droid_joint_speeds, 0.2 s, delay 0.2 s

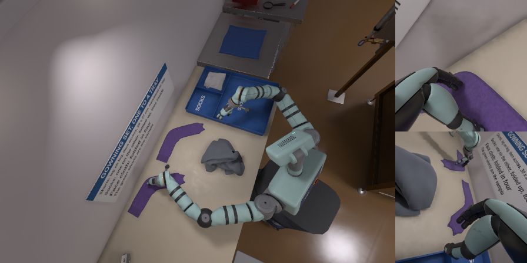R joints 109 54 -48 89 125 -97 26, 594 -60 173, 8 -4 -100, 44 90 0, 39, tips 12 14 104, 18 65 105, 3 65 106. L joints 95 76 -68 63 89 -84 81, 707 496 22, 0 0 -100, -73 -68 0, 74, tips 12 4 104, 18 -82 106, 3 -83 105. Torso joints 98. Base. Camera 316 394 1213, 31 -25 -92, -78 -62 -10

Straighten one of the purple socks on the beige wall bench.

[0.00, 0.00, 0.00, 0.00, 0.00, 0.00, 0.00, 0.51, 0.000, 0.000, 0.000, 0.000, 0.000, 0.000, 0.000, 0.000, 0.000, -0.02, 0.01, 0.00, 0.02, -0.01, 0.02, 0.00, 0.08, 0.000, 0.000, 0.000, 0.000, 0.000, 0.000, 0.000, 0.000, 0.000, 0.000, 0.000, 0.000, 0.00]
